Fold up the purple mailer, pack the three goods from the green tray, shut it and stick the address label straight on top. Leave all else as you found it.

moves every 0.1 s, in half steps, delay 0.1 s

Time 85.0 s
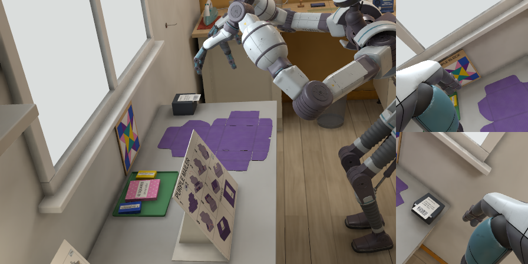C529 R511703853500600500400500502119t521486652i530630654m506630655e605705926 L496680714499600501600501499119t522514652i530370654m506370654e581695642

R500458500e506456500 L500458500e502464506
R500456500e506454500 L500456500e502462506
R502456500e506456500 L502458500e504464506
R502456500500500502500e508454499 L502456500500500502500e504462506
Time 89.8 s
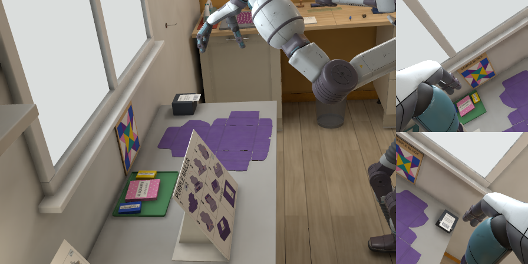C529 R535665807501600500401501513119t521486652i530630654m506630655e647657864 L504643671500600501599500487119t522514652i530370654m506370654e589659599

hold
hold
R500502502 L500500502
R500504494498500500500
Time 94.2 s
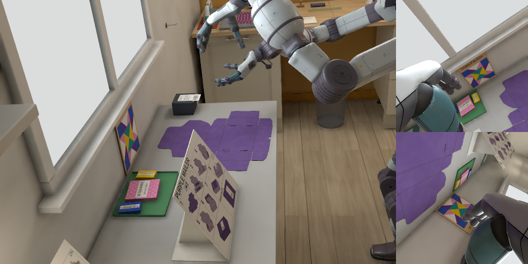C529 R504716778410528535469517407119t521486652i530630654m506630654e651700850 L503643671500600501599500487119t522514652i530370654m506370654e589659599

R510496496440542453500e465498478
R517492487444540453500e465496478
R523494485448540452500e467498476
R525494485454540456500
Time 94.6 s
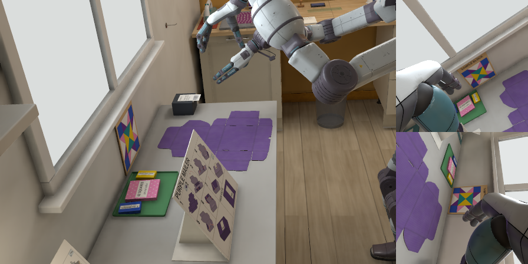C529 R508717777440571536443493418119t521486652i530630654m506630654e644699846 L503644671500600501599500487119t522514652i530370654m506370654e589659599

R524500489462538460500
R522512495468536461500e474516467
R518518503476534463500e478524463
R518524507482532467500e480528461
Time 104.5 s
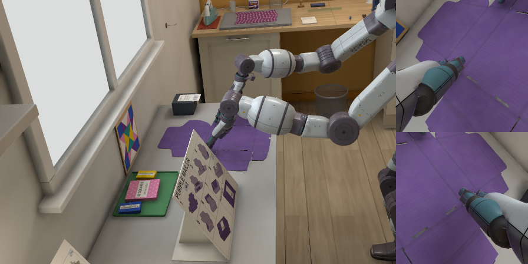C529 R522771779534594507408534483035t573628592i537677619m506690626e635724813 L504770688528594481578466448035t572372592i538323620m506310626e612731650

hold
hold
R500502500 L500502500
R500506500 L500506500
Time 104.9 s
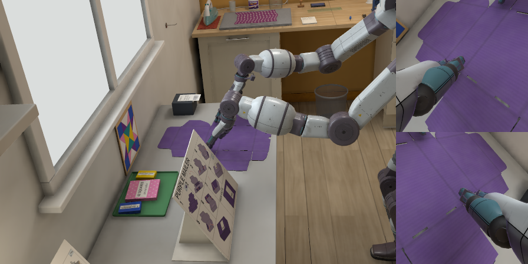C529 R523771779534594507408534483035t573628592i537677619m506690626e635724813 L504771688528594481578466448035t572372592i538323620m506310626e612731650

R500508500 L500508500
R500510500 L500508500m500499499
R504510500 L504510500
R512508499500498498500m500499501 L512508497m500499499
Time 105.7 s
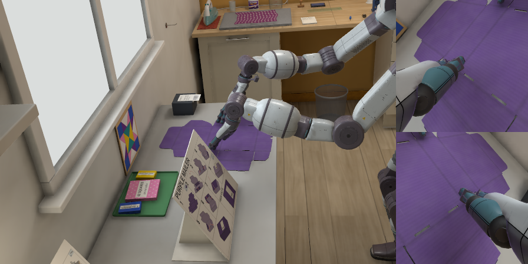C529 R526772779532595507407533483036t573628592i537677619m505692622e639727814 L509773688527594482579467448037t572372592i538323620m505306620e616735648

R538508494 L542504494m502505505
R538508494500496494500m502495507 L544506492500498496500m502504505
R538508494m502494507 L544508492m503504505
R538508496m502494507 L544508492m503503504
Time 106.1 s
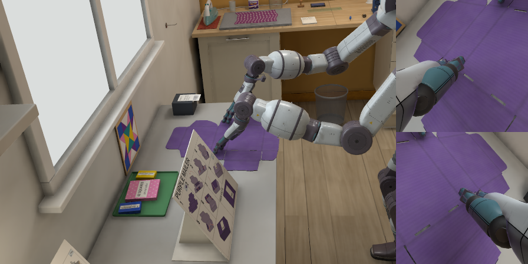C529 R534773777531595507407532481037t573628592i537677619m505693622e645729817 L517773686527595483580468450037t572372592i538323620m505307621e623740646

R538508496500498494500m502495506 L544506494498500496500m503505506
R540510494500496494500m502494507 L544506494498498494500
R540510494m502493508 L544506494498498494500m502506507
R538508496502496492500m503493508 L544508494m502506508
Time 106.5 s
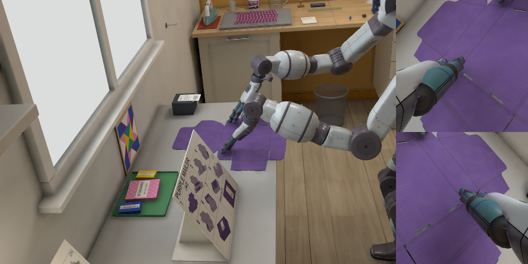C529 R541773776530595507407531480037t573628592i537677619m505692623e651732820 L526773685527595483581468451037t572372592i538323620m506307621e631745643

R538508496m503493508 L544508494498500494500m502507509
R538510494m503492508 L544508492m502507509
R536510494m503491509 L542508492498498492500m502510512
R532510497500496490500 L536508494m502511512
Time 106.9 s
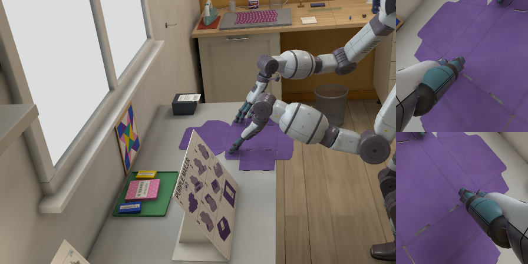C529 R548773775530595508407531479036t573628592i537677619m506692623e657733823 L534773684526595484582469451037t572372592i538323620m506307622e638749640

R528510497m502491509 L530508495m501511512
R524510497m502491510 L526510495
R518510497 L518512497496500490500m501510511
Rm501490510 L510510498
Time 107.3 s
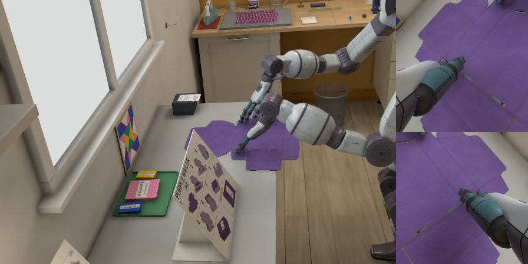C529 R554773775529595508407530478036t573628592i537677619m507690624e661734824 L540773683525595485583470452036t572372592i538323620m507310625e644751638

Rm501491510
R504510500502498490500m501491510 Lm501510510
Rm501491510
R498498510502498492500 L500496498
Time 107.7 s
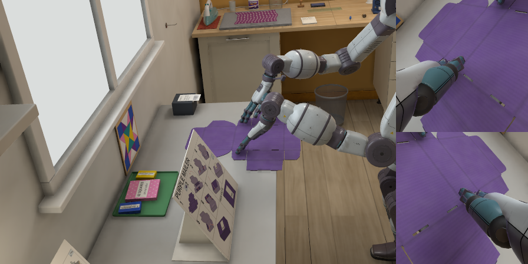C529 R554773774529595508407530477036t573628592i537677619m506690625e662734825 L541773683525595485583470452036t572372592i538323620m507310625e644752638

R489474525500498496500 L496468496m501510511
R466476548494492506500 L516456503498502494500
R439504571487484525500m499500500 L563466515504504504500m499500500
R428538583484480539500m498507493 L609494525508508510500m499493493
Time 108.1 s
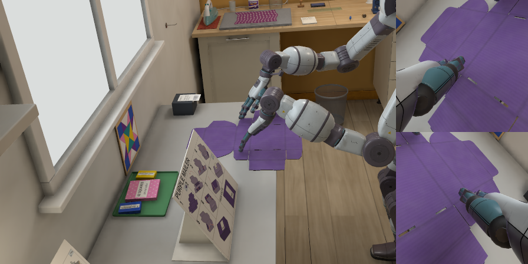C529 R548769781524597507407525472031t573628592i537677619m508681635e662732828 L543766683526595484582470451031t572372592i538323620m508319635e642751638

R424550588482480545500m498508492 L629510528509508512500m499492491
R420548586482480547500 L632514530509508514500e635536486
R420554584482480547500m500502497 L629520528511508514500
R433558565484486541500 L629524528511510514500
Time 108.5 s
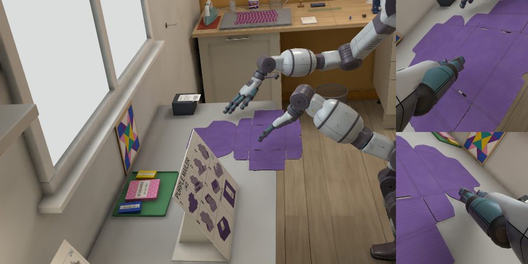C529 R531778798493600495410491456035t573628592i537677619m506689627e667732831 L569768690514598490581482445035t572372592i538323620m507311627e666759634

R454556534487494531500 L629522528511510514500
R472552505491498522500 L625524526511508512500e651498479
R482550493495500516500 L617528525511508512500e647488481
R488538491496502510500 L587538520508506510500
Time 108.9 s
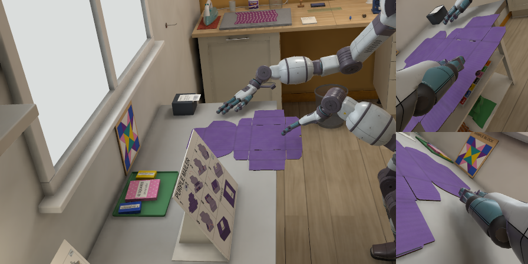C529 R520789804474595485417469454035t573628592i537677619m506689626e666735827 L594772696503600497579495439035t572372592i538323620m507311626e698761629

R494522494 L547552510
R496508498500500502500 L516552503
L502544500
L500532500
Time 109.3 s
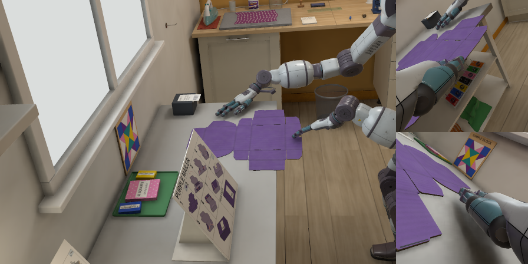C529 R519792803470594484418466454035t573628592i537677619m506689626e666737824 L603782698500600499578499437035t572372592i538323620m507311626e716758626

L500524500
L500524500m499500500
L500524500
R495502488500496500500 L498518500
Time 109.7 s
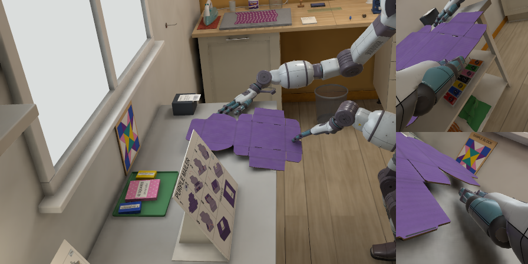C529 R519792803470594484418466454035t573628592i537677619m506689626e666737824 L603786698500600499578500437035t572372592i538323620m507310625e717757625

R486502467500488500500
R478502449500484500500 L500504500
R475500445500482500500 Lm500501501
R475500445500478500500 Lm500501502
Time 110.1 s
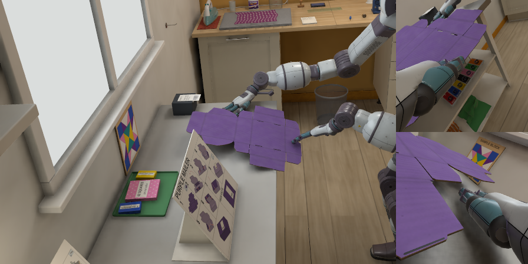C529 R516793795471594481422466447035t573628592i537677619m506689626e662737821 L603788698500600499578500437036t572372592i538323620m506310625e717757625

R476500447500476500500
R475500445500474498500
R475500445500470498500 Lm500500501
R473498445500470500500 Lm500501501
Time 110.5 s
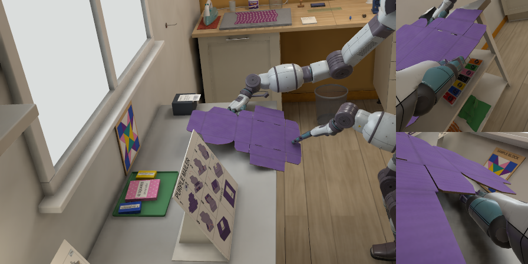C529 R511792784476594476433466434035t573628592i537677619m506689626e651734815 L603788698500600499578500437035t572372592i538323620m506310626e718757625

R473502445500470500500 Lm500502502
R480500459500476498500 L494490502506500506500m500501500
R489498478500488498500 L484468507517500519500m500498497
L467460520519500523500
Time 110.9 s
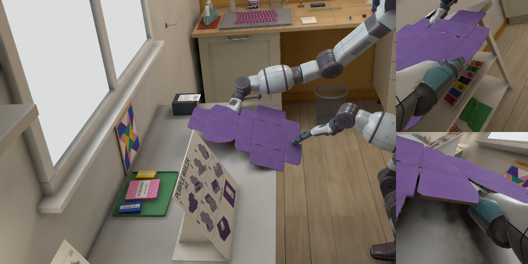C529 R506792774481594472447466422035t573628592i537677619m506689626e637729807 L602787698496600503578505437033t572372592i538323620m506315631e718757625

L446472535513500515500
L426484545e432524545
L418492550e407522530
L420494550e396514511
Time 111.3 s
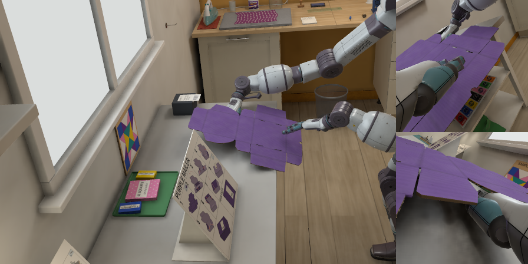C529 R506792774481594472447466422035t573628592i537677619m506689626e636728807 L589781706487599510577517438033t572372592i538323620m506314631e713759628

L422494546e403510519
L426494543e409506518
L432500543e410498502
L449516530e438496497
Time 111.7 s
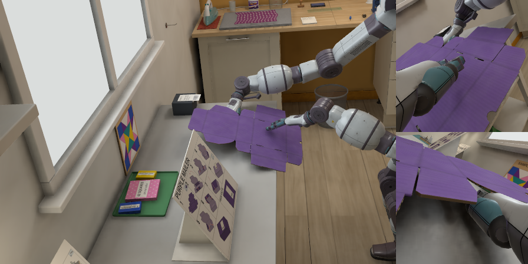C529 R506792773481594472447466422035t573628592i537677619m506689626e635728806 L572780716487599510577516438033t572372592i538323620m506314631e691761633

L471528515
L490538504
L498540502m500496495
L500544500m500497495
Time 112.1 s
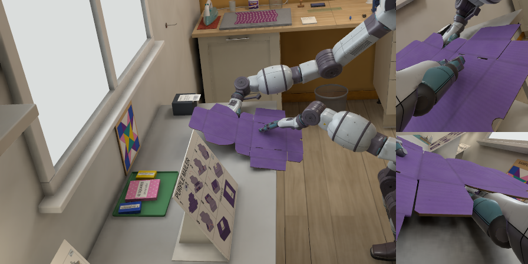C529 R506793773481594472447466422035t573628592i537677619m506689626e635728806 L567786719486598511577518438034t572372592i538323620m506312628e683761633

L498546500m500498496
Rt499501500 L498542500m501504503
Li500500499m501505504
L502520498m501505504
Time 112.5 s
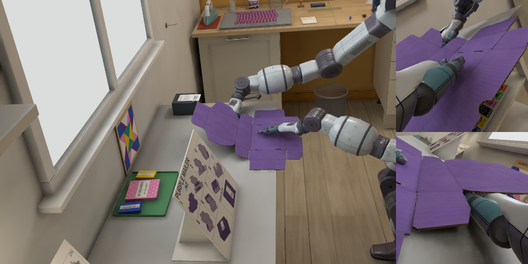C529 R506793774481594472447466422035t573628592i537677619m506689626e635728806 L566791720483598513576522439037t572372592i538321618m506308623e686761632

Rt499500500 Li500501501m501504502
Rt501499500 Lm501504501
R506494496502496500500t501500500 Lm501508507
R518486489502490500500t501500500 Li500504505m501507508
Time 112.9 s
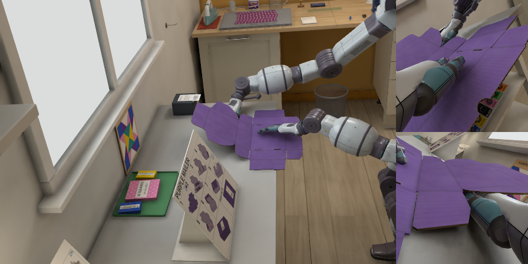C529 R506793774482594472447466422035t572628592i537677619m506689626e635728806 L566792720483598513576521439039t572372592i538319615m506306617e686761632

R525478483504482500500t499500500 Lm501507509
R529474483508476498500t500500499 Li500505506m501507510
R529470485514472495500t501500500 Li500505507m501507510
R530470489518470495500 Li499506507
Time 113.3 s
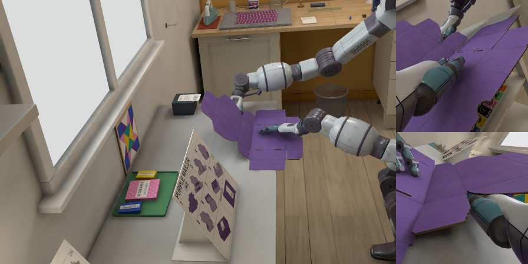C529 R512788771487595473458470414034t569629592i537677619m506689626e635727808 L566792720483598513576522439038t572372592i538320617m507307620e686761632

R532474491518470495500t502499500 Lm500507510
R534478492516474495500t504499500 Li499504504m500508510
R536484492514480495500 Li499506506
R538492492510486498500 Lm500507508
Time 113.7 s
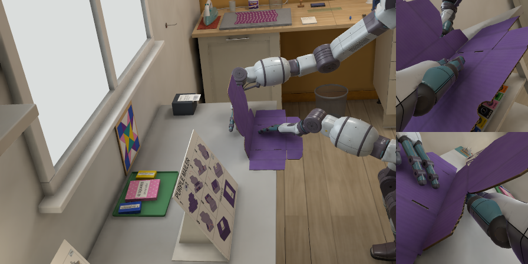C529 R519783769495598483475482405033t568629592i537677619m506689626e633723811 L566791720482597514576522439037t572372592i538322618m507308622e686761632

R536500492506490498500t507498499 Li499506506m500507509
R532508495t507498499 Li499505506
R526510497502496500500t508497499 Li498506507m499508510
R524512497t509497499 Lm499509510
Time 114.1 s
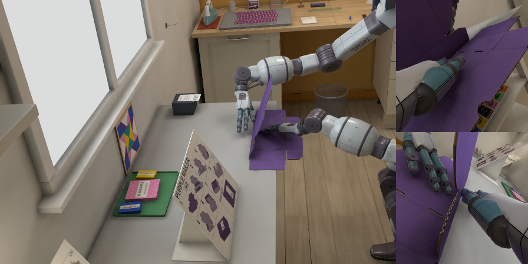C529 R526783768498599486480486403033t569629592i537677619m506689626e637724815 L566791720482597514576523439037t572372592i538322619m507308623e686761632

R518508497t509497500
R508506500
R486498503t508497500 Lm500510511
R460488508500500502500 Li499505506
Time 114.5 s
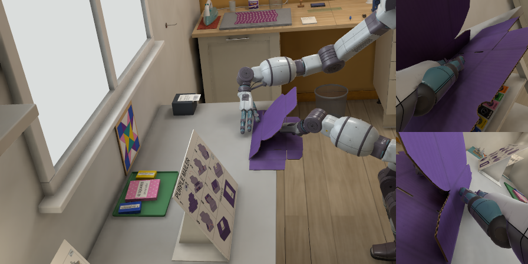C529 R529784768498599487480486403035t574628591i537677619m506689626e640726816 L566791720482597514576523439036t572372592i537323620m506309624e686761632

R442488511496504502500t505497501 Lm500511511
R437502513492512504500t501499501
R444522511486524507500 Lm500511511
R457536514480538509500t498500501e520526493 L504520496491500488500i499504504
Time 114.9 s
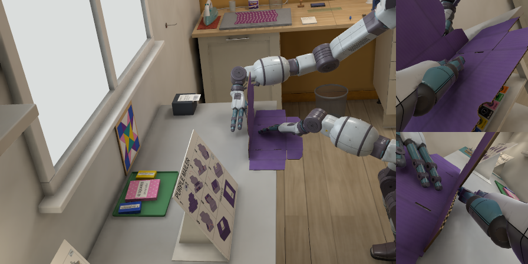C529 R518783770496598482475482405037t579626592i537677619m506689626e632722811 L566791720482597514576523439035t572372592i537323620m506310624e686761632

R475536527482548509500t497501500 Lm500511512
R496530548490554506500t495502500
R511514566496554506500t496502500 Li500504505
R524506577498552504500 L502518496m500512513
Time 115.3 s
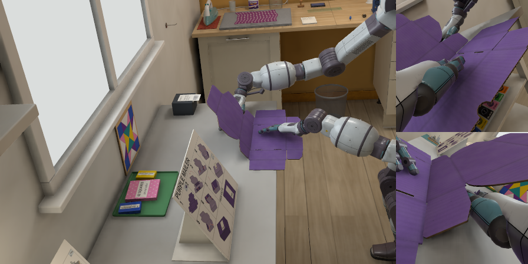C529 R514789776485596476445472421036t575627592i537677619m506689626e640729812 L566791720482597514575523439035t572372592i537323620m506309624e686761632

R528500583500546502500 Li500504504
R532498587502540500500t500500499 Li500503503
R536494588504534498500t501500500 Lm500512512
R542488586504528496500t499500500 Li500503503
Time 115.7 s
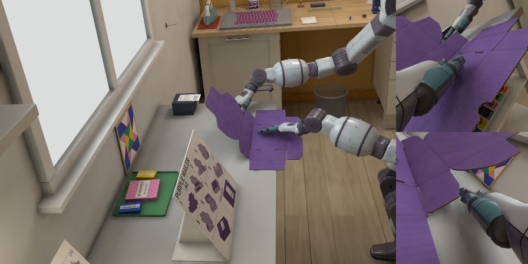C529 R520789794478596483423472443035t573628592i537677619m506689626e659734823 L566791720482597514575523439035t572372592i538323620m506310625e686761632

R555476570506512494500
R574462543508490492500 Lm500513513
R587454522510476490500
R591450516509470488500 Li499502502
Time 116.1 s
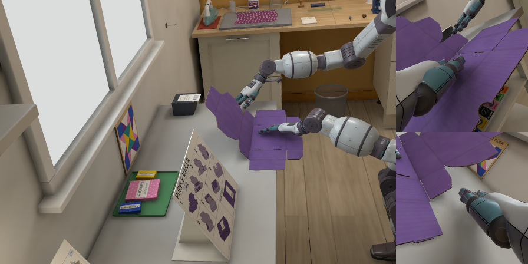C529 R534782807482598489420479444035t572628592i537677619m506689626e672732834 L566791720481597514575523439035t572372592i538324620m506310625e686761632

R571462511507474488500
R532482505
R506500500 Li500502502
R498504498498498496500 Lm500513513
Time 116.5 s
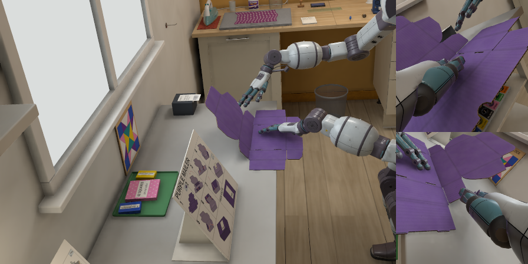C529 R546776809489599491427486433035t572628592i537677619m506689626e680725844 L566791720482597514576523439035t572372592i537324620m506310625e686761632

hold
hold
R498500500t501499501i500498502m500499502
Rt501493508i501490511m500472522 Lm499514513
Rt496485517i503481518m500402526
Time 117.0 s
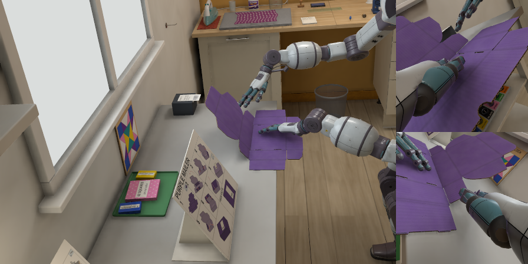C529 R546776809490599491428486432035t572628592i537677620m506689626e679725844 L566791720481597514575523439035t572372592i538324620m506310625e686761632

Rt486478521i503467525m501367479 Lm499514514
Rt472476517m501395433 L504520496
Rt477483509m501454434 Lm500515515
Rt486490504i500490505m500493469 Lm500514514
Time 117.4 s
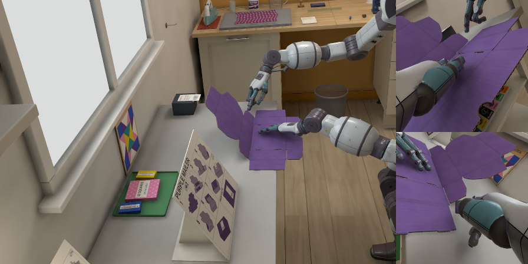C529 R546776809490599491428486432000t558607614i540647645m507556617e679725844 L566791720481597514575523439035t572372592i537324620m506310625e686761632

Rm500500492 Li500501502
Rt500497501m500501494 Lm500515515
R506494494502486500500t500498500 L506510496
R519482485504462498500i500499500 L512490495
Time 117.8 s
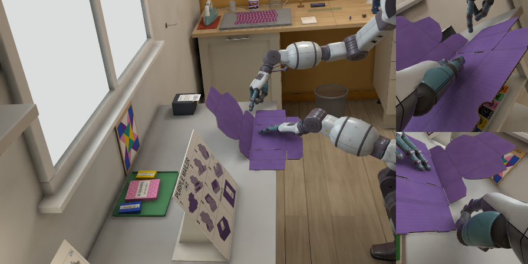C529 R546776809490599491428486432000t544597618i540637649m507549583e679725844 L566791720481597514575523439035t572372592i537323620m506310625e686761632

R529472477504446498500 L522476491491504488500i500500501
R533470470504440496500 L537472482494510490500i500499499
R528474449504444496500 L555476473496516494500i500499498m501510509
R516480419504454496500 L567482467498522496500i500500499m501503502
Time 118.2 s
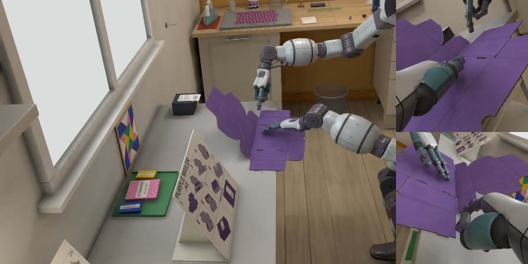C529 R550771805493599491449488415000t544596618i540636650m507550581e673721846 L569787719484598512575520437031t572372592i537323621m505319635e686760629

R503492390504470496500 L574488461500526496500i500498497m500494495
R490502376502486496500 L580496458502528496500i500501500m500489491e528466405
R482508371 L582502458502530498500i501496495m500488489e530460403
R480510373 L584502458502530498500m500493492e525452399
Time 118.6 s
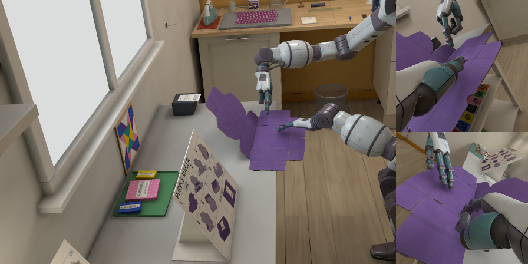C529 R553768787497600492475492403000t544596618i540636650m507550581e663723839 L583783712487598513564518425028t572372592i537326624m506321637e691755611

R485518391 L580504458502530498500m500496495e521446401
R490530422 L574512461504528498500i500501500m500496495e520446409
R494540454 L563526469506524500500i500501500m500496495
R497544478 L547538478506518500500i500501500
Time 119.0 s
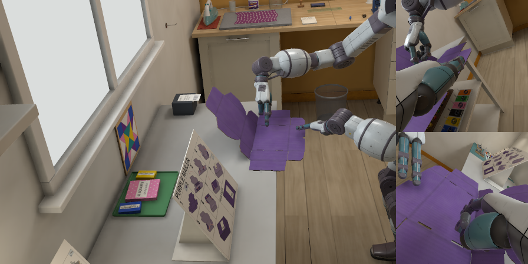C529 R549772760498600492476492403000t544596618i540636650m507550580e656728829 L601783703490598518544520413032t572372592i537326624m506313630e696745591

R498536490 L527544487508512502500i500494493m500497496
R500528498 L514552493508506502500
R502526500 L504558500508502502500
R502528500 L498560502508500502500
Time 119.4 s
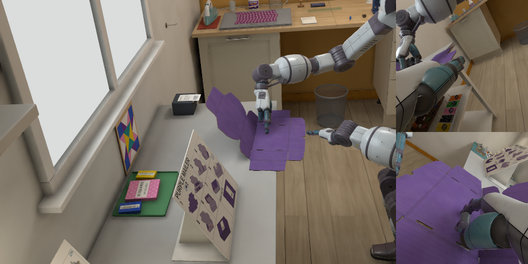C529 R548778757498600491476491403000t544596618i541636649m507550580e656731825 L608792700490597524535526410032t572372592i537327625m506313629e698739583

R502530498 L484546503508500502500i500501500
Ri499497502 L462524506e477512515
L444504507
Ri499496502 L440498509i501494493
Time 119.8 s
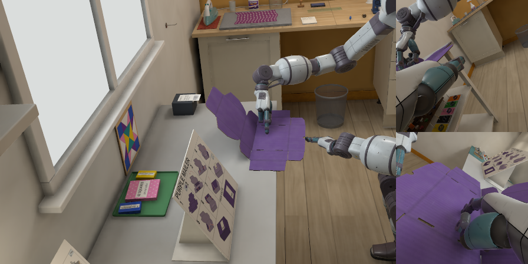C529 R548780758497599487476487404000t544596618i541639648m507550581e657731825 L605801701489595528535530411031t572372592i537329627m506313629e696739584

Ri499495502 L454488506
L476472503m500499498
Ri499492503 L488458501m499497495
Ri499492504 L490454502i500501500m498495493
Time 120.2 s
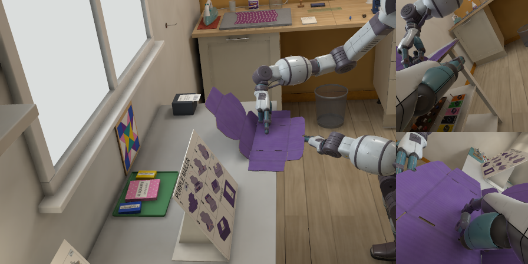C529 R548780757497599486476486404000t544596618i540640648m507550581e657732824 L596800702489595528534530411032t572372592i537326624m507314630e689741586

Ri500491504 L488456503m498493491
Ri500490504 L484458503m498493490
Ri500491504 L480462501i501494493m499493490
Ri500490504 L472464503m499494489
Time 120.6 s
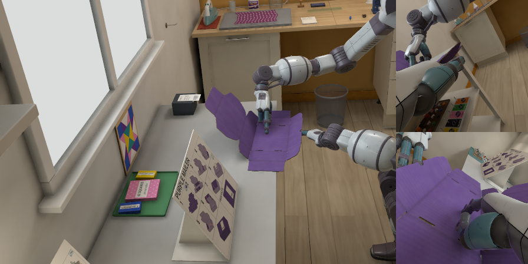C529 R548780757497599486476486404000t544596618i540640648m507550581e657732824 L595791702489595528535530411030t572372592i537329627m507315632e687740585

L466466506m497492487e476506509
L460472506i500501500m495491485e475508513
L458478508502498500500i500501500m494490486
Ri501490504 L454480508m493488486
